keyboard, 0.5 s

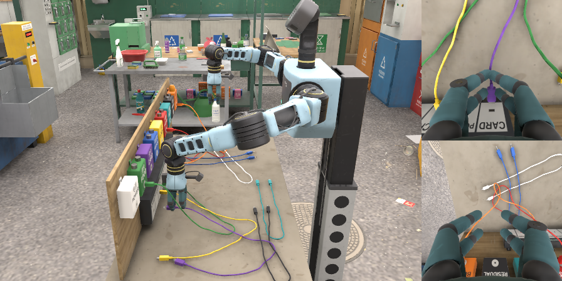R 9 540 1706, -1 100 0, -4 0 -100, 31, tips 19 -24 131, 19 23 131, -19 23 131, -19 -24 131. L -123 734 1113, 1 100 -1, -6 -1 -100, 0, tips 18 0 129, 19 -8 132, -19 -13 131, -19 12 131. Base. Camera 1657, -1 40 92, 100 1 0

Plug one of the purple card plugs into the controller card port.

L> a11 f5 w1
